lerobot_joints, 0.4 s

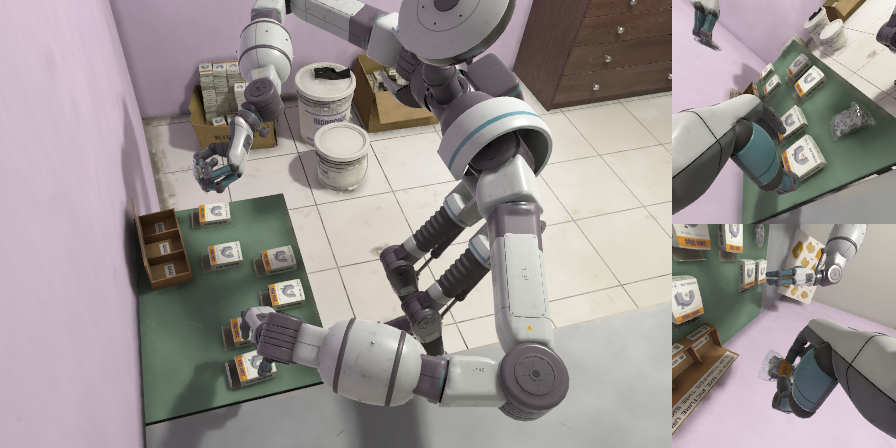R joints 129 58 -107 133 14 -35 0, 707 -73 1080, 95 0 -32, -3 100 -8, 15, tips 24 34 134, 26 83 135, 8 55 91. L joints 80 70 -58 108 103 -59 -68, 660 319 884, 25 1 -97, -1 100 0, 77, tips 21 -9 153, 29 -107 155, 5 -107 155. Torso joints 418. Base. Camera 728 979 2036, -23 -63 -74, -95 31 3
{"right_j1.pos": 128.7, "right_j2.pos": 57.7, "right_j3.pos": -107.0, "right_j4.pos": 133.1, "right_j5.pos": 14.2, "right_j6.pos": -35.4, "right_j7.pos": 0.1, "right_grip.pos": 12, "right_thumb_x.pos": 24.5, "right_thumb_y.pos": 33.8, "right_thumb_z.pos": 133.6, "right_index_x.pos": 25.7, "right_index_y.pos": 82.9, "right_index_z.pos": 134.7, "right_middle_x.pos": 8.5, "right_middle_y.pos": 54.5, "right_middle_z.pos": 91.0, "left_j1.pos": 80.4, "left_j2.pos": 70.2, "left_j3.pos": -57.6, "left_j4.pos": 107.6, "left_j5.pos": 103.3, "left_j6.pos": -59.3, "left_j7.pos": -67.6, "left_grip.pos": 65, "left_thumb_x.pos": 20.9, "left_thumb_y.pos": -9.2, "left_thumb_z.pos": 153.0, "left_index_x.pos": 29.4, "left_index_y.pos": -106.6, "left_index_z.pos": 154.6, "left_middle_x.pos": 5.5, "left_middle_y.pos": -106.7, "left_middle_z.pos": 154.5, "t1.pos": 417.6, "forward.pos": 0.0, "left.pos": 0.0, "turn_left.pos": 0.0}

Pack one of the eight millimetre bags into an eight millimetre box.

{"right_j1.pos": 126.6, "right_j2.pos": 54.0, "right_j3.pos": -105.8, "right_j4.pos": 132.4, "right_j5.pos": 12.9, "right_j6.pos": -38.6, "right_j7.pos": 1.6, "right_grip.pos": 11, "right_thumb_x.pos": 24.6, "right_thumb_y.pos": 34.7, "right_thumb_z.pos": 132.8, "right_index_x.pos": 25.8, "right_index_y.pos": 82.4, "right_index_z.pos": 133.9, "right_middle_x.pos": 8.5, "right_middle_y.pos": 54.5, "right_middle_z.pos": 91.2, "left_j1.pos": 78.3, "left_j2.pos": 69.4, "left_j3.pos": -58.2, "left_j4.pos": 106.1, "left_j5.pos": 102.7, "left_j6.pos": -57.5, "left_j7.pos": -69.2, "left_grip.pos": 63, "left_thumb_x.pos": 20.9, "left_thumb_y.pos": -9.7, "left_thumb_z.pos": 153.1, "left_index_x.pos": 29.4, "left_index_y.pos": -106.5, "left_index_z.pos": 154.6, "left_middle_x.pos": 5.5, "left_middle_y.pos": -106.1, "left_middle_z.pos": 154.5, "t1.pos": 419.5, "forward.pos": 0.1, "left.pos": 0.1, "turn_left.pos": 0.0}
